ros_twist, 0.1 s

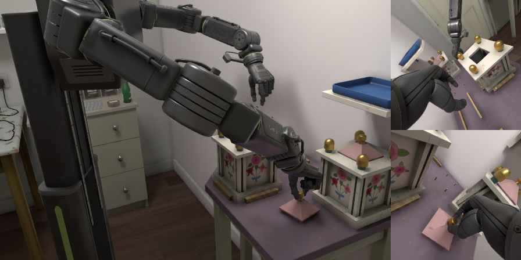R 546 -113 57, 0 0 -100, 80 60 0, 5, tips 13 27 104, 13 52 104, 6 36 59, -8 34 53, -18 33 48. L 469 179 222, 0 0 -100, -42 91 0, 19, tips 13 -17 104, 13 -62 105, 5 -36 62, -8 -34 56, -18 -33 50. Base. Camera 352 -877 555, -8 92 -37, 100 6 -6

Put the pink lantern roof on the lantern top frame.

right_twist: {linear: {x: 0.001, y: 0.000, z: 0.069}, angular: {x: 0.00, y: 0.00, z: 0.00}}
right_gripper: {position: 0.000}
right_thumb: {thumb_x: 0.002, thumb_y: -0.019, thumb_z: 0.009}
right_index: {index_x: -0.008, index_y: 0.010, index_z: 0.009}
right_middle: {middle_x: 0.000, middle_y: 0.000, middle_z: 0.000}
right_ring: {ring_x: 0.000, ring_y: 0.000, ring_z: 0.000}
right_little: {little_x: 0.000, little_y: 0.000, little_z: 0.000}
left_twist: {linear: {x: 0.000, y: 0.000, z: 0.000}, angular: {x: 0.00, y: 0.00, z: 0.00}}
left_gripper: {position: 0.020}
left_thumb: {thumb_x: 0.000, thumb_y: 0.000, thumb_z: 0.000}
left_index: {index_x: 0.000, index_y: 0.000, index_z: 0.000}
left_middle: {middle_x: 0.000, middle_y: 0.000, middle_z: 0.000}
left_ring: {ring_x: 0.000, ring_y: 0.000, ring_z: 0.000}
left_little: {little_x: 0.000, little_y: 0.000, little_z: 0.000}
cmd_vel: {linear: {x: 0.000, y: 0.000}, angular: {z: 0.00}}
